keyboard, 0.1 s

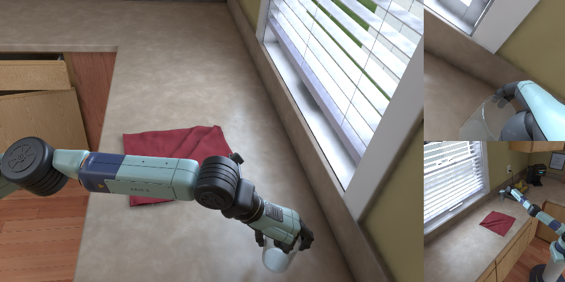R 190 628 408, 19 98 -2, 98 -19 -9, 67, tips 15 8 124, 24 92 125, 6 90 125, -10 42 57, -22 41 51. Camera 1614, 4 65 76, 100 -7 0

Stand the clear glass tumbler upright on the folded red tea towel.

> a3 r11 w2 x15
